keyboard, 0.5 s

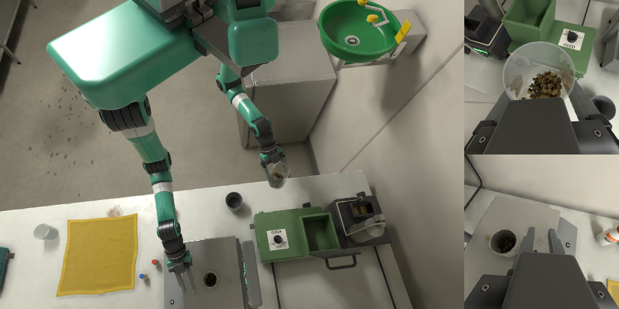R -157 1069 -14, 22 66 -72, -96 1 -29, 24. L 192 1038 387, 35 73 -59, -86 0 -51, 71. Base. Camera 1273, 0 90 43, 100 0 0

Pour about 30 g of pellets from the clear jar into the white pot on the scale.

R> a64 s10 e3 L> x5 B 12 34 3.2
